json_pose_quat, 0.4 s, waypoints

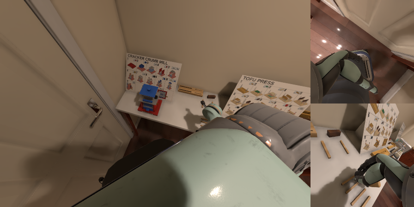R 141 -512 911, 19 -2 -98, -36 -93 -5, 14, tips 13 25 104, 18 51 105, 3 52 105. L 160 205 618, 53 -68 -51, 27 -43 86, 81, tips 13 10 103, 18 -89 104, 3 -90 105. Base. Head -29 57. Camera 50 -34 1563, 48 -26 -84, -48 -88 0
{"right": {"position": [0.141, -0.512, 0.911], "rotation": [0.007, -0.978, 0.185, -0.094], "gripper": 0.014, "thumb": [0.013, 0.025, 0.104], "index": [0.018, 0.051, 0.105], "middle": [0.003, 0.052, 0.105]}, "left": {"position": [0.160, 0.205, 0.618], "rotation": [0.464, 0.828, 0.260, 0.176], "gripper": 0.081, "thumb": [0.013, 0.010, 0.103], "index": [0.018, -0.089, 0.104], "middle": [0.003, -0.090, 0.105]}, "base": [0.000, 0.000, 0.000], "head": [-0.499, 0.999]}

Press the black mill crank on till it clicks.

{"right": {"position": [0.207, -0.438, 0.926], "rotation": [0.037, -0.965, 0.041, -0.258], "gripper": 0.000, "thumb": [0.014, 0.041, 0.099], "index": [0.017, 0.041, 0.101], "middle": [0.004, 0.046, 0.103]}}
